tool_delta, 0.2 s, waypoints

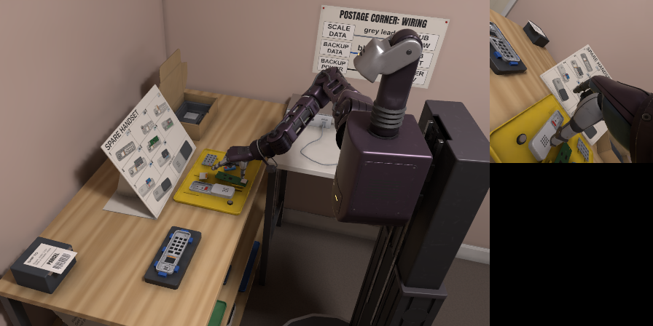R -24 862 1086, -36 92 14, -93 -35 -5, 61, tips 13 -11 103, 13 89 104, 5 36 62, -9 34 56, -18 33 50. Base. Camera 1003, 2 60 80, 100 -4 0

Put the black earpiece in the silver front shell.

R494494502502498502501t500500500i501500500m500500500r500499500l501500500 B500500500
